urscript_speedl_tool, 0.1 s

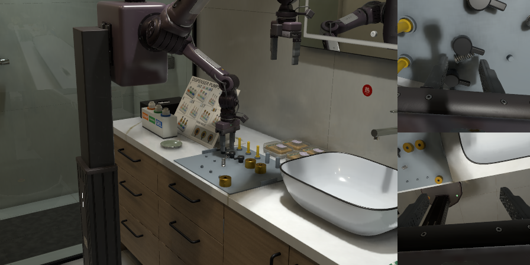R 284 248 1656, 0 100 0, 44 0 -90, 110. L 126 696 2065, 0 100 0, -70 0 -71, 47. Base. Camera 746, 0 29 96, 100 0 0

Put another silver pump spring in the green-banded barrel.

speedl(in_tool([0.000, 0.000, 0.000, 0.00, 0.00, 0.00]), a=5) # right
rq_move(0) # right
speedl(in_tool([-0.003, 0.001, 0.084, 0.00, 0.00, 0.00]), a=5) # left
rq_move(151) # left
set_base([0.000, 0.000, 0.00])
